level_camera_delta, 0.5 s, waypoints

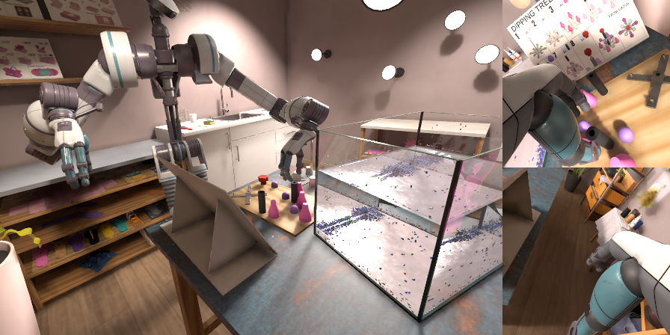R -525 218 643, 0 100 0, 47 0 -88, 119, tips 21 -14 152, 30 130 154, 6 130 155. L 140 337 830, 0 100 0, 71 0 70, 55, tips 21 -20 153, 29 -96 155, 6 -96 154. Camera 470, -2 34 94, 100 7 0

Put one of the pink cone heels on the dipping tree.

R500500500500500500500t500500500i500500500 L410525400499494500501t500500500i500499500m500500500
